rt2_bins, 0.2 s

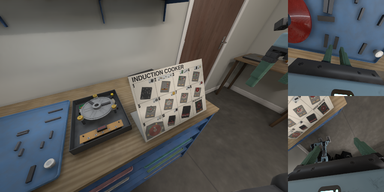R 402 -420 1155, 0 0 -100, 0 -100 0, 110. L 299 491 921, -1 0 -100, 31 -95 0, 23. Base. Camera 202 -11 1309, 75 -10 -65, -13 -99 0

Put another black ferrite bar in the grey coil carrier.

0 128 128 128 128 128 128 0 128 128 107 128 126 129 202 128 128 128
